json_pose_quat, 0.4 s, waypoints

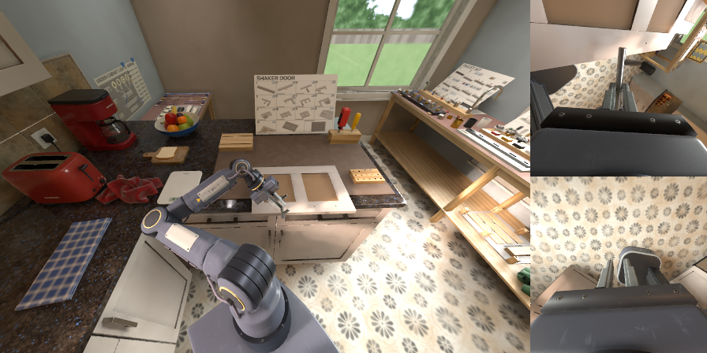R 326 -444 1010, 0 -1 -100, -96 -27 0, 18. L 309 375 1021, 42 -59 -69, 69 -28 67, 11. Base. Head 55 45. Camera 17 69 1596, 41 58 -71, 82 -57 0
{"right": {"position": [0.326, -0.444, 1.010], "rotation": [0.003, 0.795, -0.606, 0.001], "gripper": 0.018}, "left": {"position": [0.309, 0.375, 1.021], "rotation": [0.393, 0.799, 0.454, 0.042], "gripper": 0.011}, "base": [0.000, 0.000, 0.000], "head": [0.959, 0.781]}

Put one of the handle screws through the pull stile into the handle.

{"right": {"rotation": [0.003, 0.796, -0.606, 0.000]}, "left": {"position": [0.308, 0.375, 1.021], "gripper": 0.000}, "base": [0.024, -0.095, 0.227]}
